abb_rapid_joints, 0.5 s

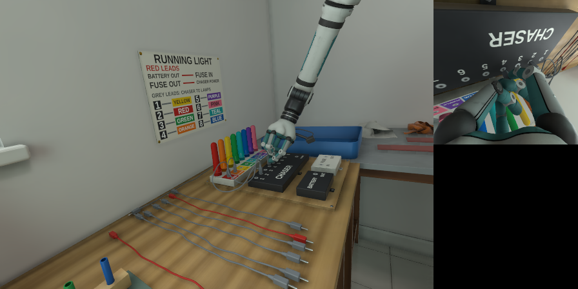R joints 33 45 101 53 43 -113, 597 -187 60, 35 42 -84, 70 48 53, 18, tips 0 29 99, 16 0 144, 6 -9 116, -5 -10 115, -7 1 139. Torso joints 659. Base. Camera 308 489 319, 59 -77 -24, -80 -58 -13
MoveAbsJ [33.1,45.3,101.1,52.9,42.7,-113.1], vmax, fine, tool0;
g_MoveTo 17.8;
Set_thumb [0.0,28.6,98.7];
Set_index [15.9,-0.4,144.4];
Set_middle [5.8,-9.1,116.3];
Set_ring [-5.5,-9.9,115.5];
Set_little [-6.5,0.7,139.5];
Set_torso [659.5];
Set_base [0.0,0.0,0.0];

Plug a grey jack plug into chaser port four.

MoveAbsJ [33.1,46.2,100.8,53.2,42.3,-113.7], vmax, fine, tool0;
g_MoveTo 19.0;
Set_thumb [0.0,27.6,100.0];
Set_index [3.9,-0.9,138.6];
Set_middle [-5.2,-11.0,106.3];
Set_ring [5.6,-10.6,105.4];
Set_little [2.7,-0.6,133.8];
Set_base [0.0,-0.1,0.0];
